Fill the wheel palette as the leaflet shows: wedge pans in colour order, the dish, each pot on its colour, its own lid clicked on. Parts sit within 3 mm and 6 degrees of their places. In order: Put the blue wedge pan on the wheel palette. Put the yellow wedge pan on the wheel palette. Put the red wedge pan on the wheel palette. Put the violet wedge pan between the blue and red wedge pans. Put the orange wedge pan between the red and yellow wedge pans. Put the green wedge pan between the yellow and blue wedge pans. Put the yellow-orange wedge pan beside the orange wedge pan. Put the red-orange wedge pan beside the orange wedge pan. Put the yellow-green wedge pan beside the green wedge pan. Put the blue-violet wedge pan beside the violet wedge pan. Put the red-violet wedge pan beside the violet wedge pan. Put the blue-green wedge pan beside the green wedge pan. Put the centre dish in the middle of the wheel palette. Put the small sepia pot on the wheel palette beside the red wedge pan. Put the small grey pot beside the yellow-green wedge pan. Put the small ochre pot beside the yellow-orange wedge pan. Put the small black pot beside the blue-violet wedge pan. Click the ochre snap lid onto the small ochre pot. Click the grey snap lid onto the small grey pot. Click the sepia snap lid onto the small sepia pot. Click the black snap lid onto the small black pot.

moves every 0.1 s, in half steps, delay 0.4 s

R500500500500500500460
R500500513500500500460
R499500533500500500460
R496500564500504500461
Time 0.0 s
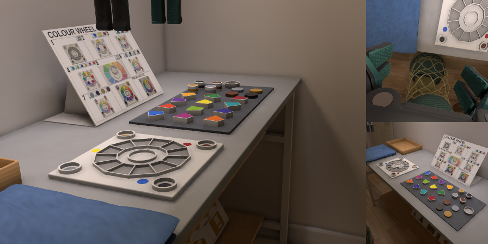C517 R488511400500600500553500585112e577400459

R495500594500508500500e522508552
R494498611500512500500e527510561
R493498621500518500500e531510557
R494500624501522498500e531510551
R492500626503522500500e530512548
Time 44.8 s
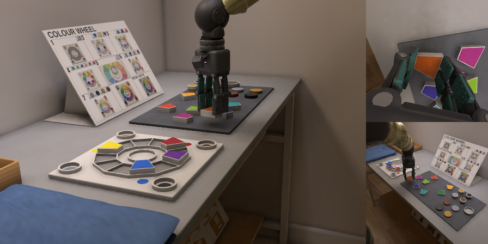C517 R517568507500600500438500578043e617455540

R409502428499536502500e394482449
R415506430500534503500e401490450
R423510436500530503500e410496452
R437518448499524502500e425502459
R451526462499518502500e440510469
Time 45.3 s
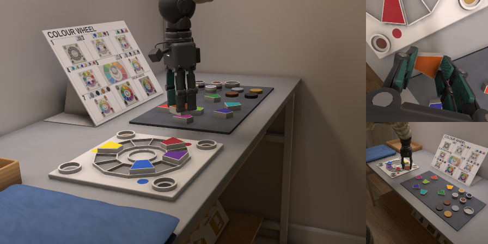C517 R497564491501600500462500593043e593448530

R469528477500510500500e458514481
R485526490e475512492
R495520496500502503500e490508500
R500514500
R502508501500500500500
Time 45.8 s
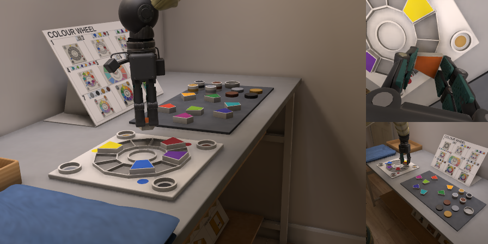C517 R477569474501600500488500599043e568448517

hold
hold
hold
R500500497
R498502496
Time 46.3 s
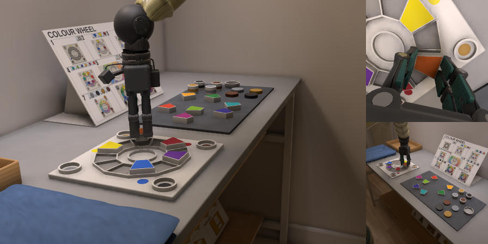C517 R475573474500600500489500599043e566449517

R498504496
R500506497
R501510498500500503500
R500510500
R500508500500500500500
R500510500
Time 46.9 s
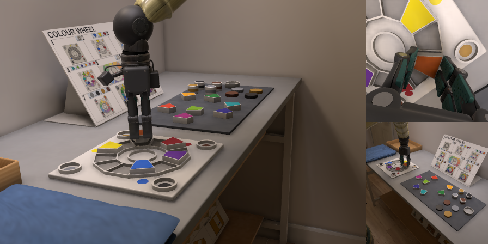C517 R475574473501600500489500599043e565450516

R501508498
hold
hold
R500500500
hold
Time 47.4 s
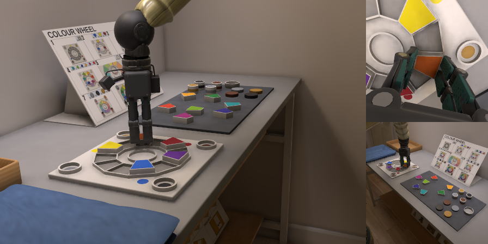C517 R475577473500600500489500599043e565451516

hold
R500500500500500500515
hold
hold
hold
R500496500
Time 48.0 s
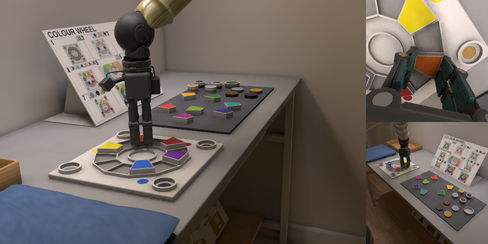C517 R475577473500600500489500599043e564451516

R500480500
R503464505e519486505
R514460527e537488518
R528468554500498500500e554494532
R542480584500494500500e571502546
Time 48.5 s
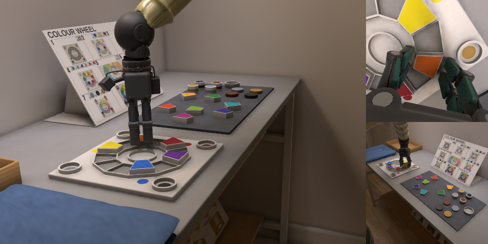C517 R475576473500600500489500599058e565451516

R549488605500490500500e583510553
R554494614500486500500e588518554
R556498614500486500500e589522550
R555500615500488500500e587524546
R555500615501488498500e585526541
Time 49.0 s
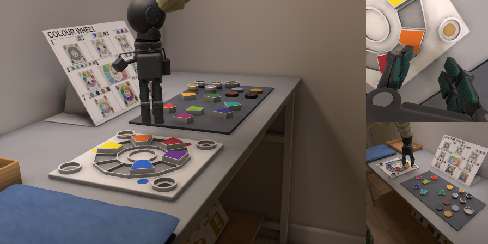C517 R484568491500600500485500599058e582449526

R555498615501486498500e582526536
R556500614501486498500e578526531
R554500614501488498500e575528528
R554500614501488498500e571530524
R554500614502486501500e569530520
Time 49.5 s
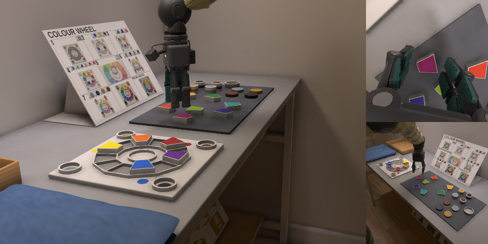C517 R499568523500600499472501596058e606456538

R555500613503486500500e566530518
R551500604503488500500e553528515
R545504597501490498500e541524510
R538508580e529522509
R529512560501498498500
